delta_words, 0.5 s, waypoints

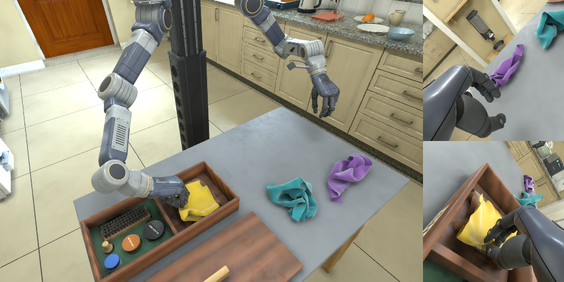R -121 613 427, 23 97 -11, 82 -13 56, 0, tips 15 45 122, 24 56 126, 5 55 125, -10 43 56, -22 42 51. L 399 512 759, 5 98 -17, -29 17 94, 26, tips 15 -26 124, 23 -67 125, 6 -67 125, -10 -40 66, -22 -39 59. Base. Camera 654, -2 65 76, 100 3 0

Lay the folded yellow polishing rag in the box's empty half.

R left 2 tipaway 0t502513494i498489496m500492496r500500500l500500500 L right 1 open 1t500500500i500500500m500499500r500500500l500500499 B500500500
